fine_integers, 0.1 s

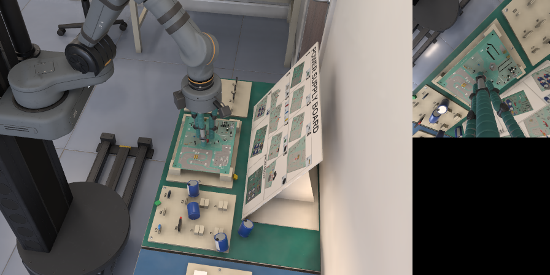R 522 -15 860, 4 2 -100, -2 100 2, 25. Base. Camera 655 -861 1775, -10 67 -73, 99 15 0
52218,-1472,85994,-266,30985,279,2535,0,0,0

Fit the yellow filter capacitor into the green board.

52493,-1568,86074,-1771,30943,308,2537,2,4,1
